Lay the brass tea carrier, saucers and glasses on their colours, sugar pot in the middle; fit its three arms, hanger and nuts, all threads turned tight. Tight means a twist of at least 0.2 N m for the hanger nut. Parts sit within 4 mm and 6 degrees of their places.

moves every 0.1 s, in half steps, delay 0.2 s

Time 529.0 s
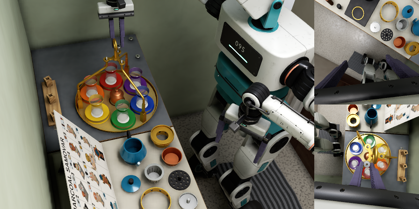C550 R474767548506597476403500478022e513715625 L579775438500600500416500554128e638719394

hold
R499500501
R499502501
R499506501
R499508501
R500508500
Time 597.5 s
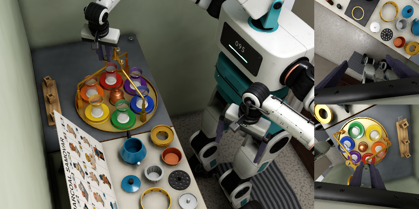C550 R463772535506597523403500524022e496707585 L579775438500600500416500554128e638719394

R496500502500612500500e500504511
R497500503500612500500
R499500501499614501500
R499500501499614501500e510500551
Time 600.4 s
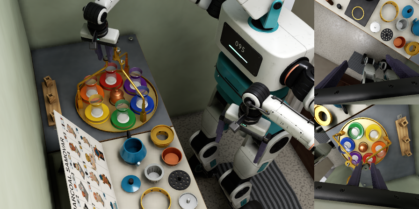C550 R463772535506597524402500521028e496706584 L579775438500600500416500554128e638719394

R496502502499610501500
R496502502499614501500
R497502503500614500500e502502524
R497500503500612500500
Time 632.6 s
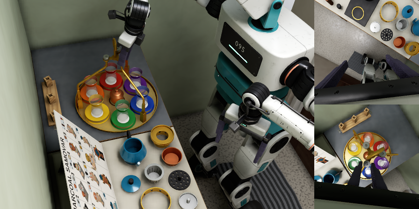C550 R480772532477597506528500596027e501707601 L579775438500600500416500554128e638719394

R499500504500388500472
R500500503500424500500
hold
R500500497501532499500
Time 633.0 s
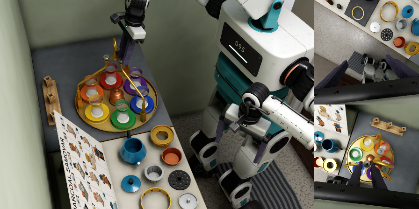C550 R480772534480597488448500586027e506713614 L579775438500600500416500554128e638719394

R501500496501584499500e482474458
R501500496500608500500
R501502496500614500500e478470438
R498502496500618500500
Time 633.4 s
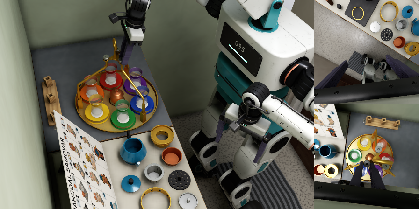C550 R480771533477597498491500600022e503710609 L579775438500600500416500554128e638719394

R498500496500618500500e484474435
R496500496500618500500
R494500497500616500500
R496500499499616501500e493490461
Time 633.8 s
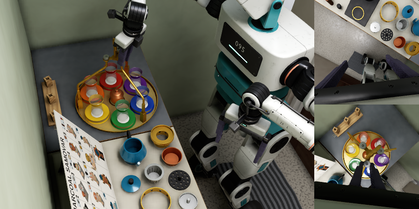C550 R479771532482597515563499578022e500706598 L579775438500600500416500554128e638719394

R494500500500614503510
R497500500501580501506
R497500500501534501500
R501500501499470501500
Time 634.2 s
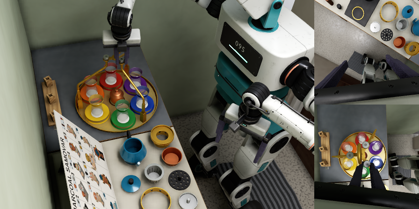C550 R478772532500597523600499505022e498704589 L579775438500600500416500554128e638719394

R504500501499414501500e505498521
R506500503500388500500
R504500501500384500500
R503500503500384500500e513508551
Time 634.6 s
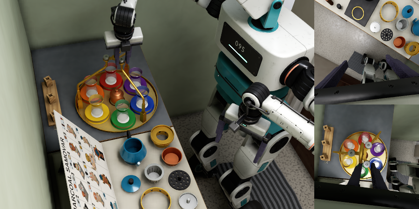C550 R479772532491597522593500538028e498704590 L579775438500600500416500554128e638719394

R502500504500384500500
R502498504500384500500
R502500504501384499500
R500502506501384499500e521528559
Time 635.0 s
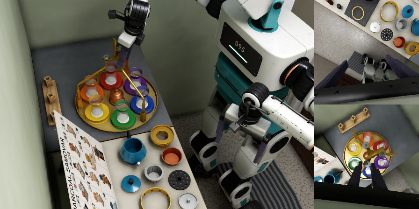C550 R480771532477597507530500595028e501706601 L579775438500600500416500554128e638719394

R499500504500386500472
R500500503500420500500
R500500503501462501500
hold
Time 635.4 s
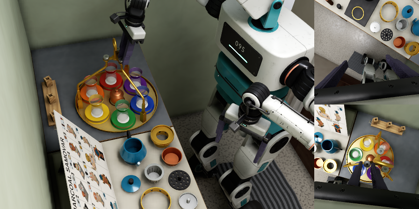C550 R480771534480597488450500586028e506713614 L579775438500600500416500554128e638719394

R500500500
hold
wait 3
R500500497500546500500
R501500496500592500500e482470455
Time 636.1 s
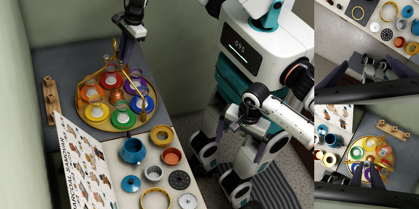C550 R480771534481597486442500581022e507714616 L579775438500600500416500554128e638719394

R500500494500612500500
R498500496500616500500
R498500496500616500500e480474434
R497500494500616500500
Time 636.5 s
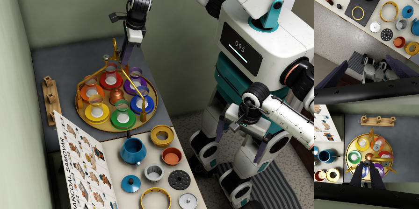C550 R480772533477597499493500600022e503710609 L579775438500600500416500554128e638719394

R496500496500618500500e488480442
R496500499499618501500
R494500500499616501500
R494500500500610500510e495494470
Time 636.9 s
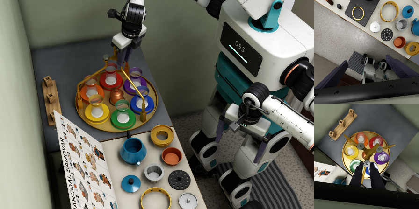C550 R479772532485597517573499569022e499705595 L579775438500600500416500554128e638719394

R497500500501576501506
hold
R501500501499466501500
R501500501499412501500
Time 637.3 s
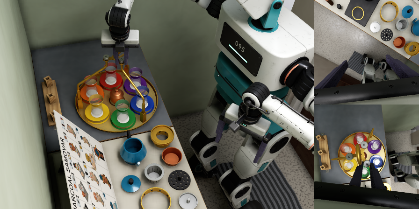C550 R478772531501597523600499500022e498704588 L579775438500600500416500554128e638719394

R504500501500386500500e507502534
R504500501500382500500
R503498503500384500500
R503500503500384500500e514518558
